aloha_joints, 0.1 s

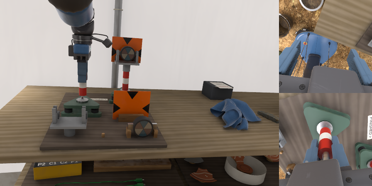R joints 13 44 46 0 -89 -88, 664 -353 146, 1 -1 -100, 97 -26 1, 26. L joints -30 31 84 0 -115 30, 531 -46 225, 0 0 -100, 0 -100 0, 94. Torso joints 818. Base. Camera -124 -232 348, 87 -39 -30, -38 -92 8
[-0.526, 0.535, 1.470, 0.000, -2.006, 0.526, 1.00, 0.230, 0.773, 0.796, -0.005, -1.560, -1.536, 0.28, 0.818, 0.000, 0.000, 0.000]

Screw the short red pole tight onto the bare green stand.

[-0.526, 0.535, 1.471, 0.000, -2.006, 0.526, 1.00, 0.230, 0.772, 0.798, -0.005, -1.561, -1.536, 0.17, 0.818, 0.000, 0.000, 0.000]
